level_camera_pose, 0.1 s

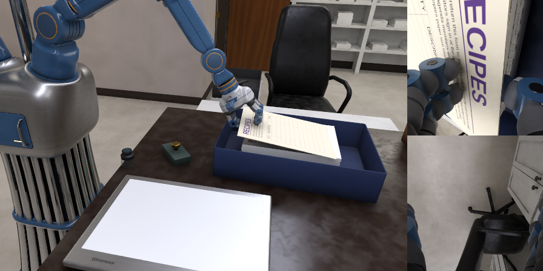R -670 272 662, 0 100 0, 98 0 -20, 115, tips 0 -72 116, 15 70 117, -15 70 117. L 151 421 889, 54 83 -11, -82 55 16, 19, tips 0 18 112, 15 -24 115, -15 -24 115. Camera 559, 1 47 88, 100 -2 0
R333568416500600500598500480115t500500500i500500500m500500500 L538605472554583489418555516019t500500500i500500500m500500500

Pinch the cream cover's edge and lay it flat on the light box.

L538603472555583489419556516001t500495497i500506498m500505498
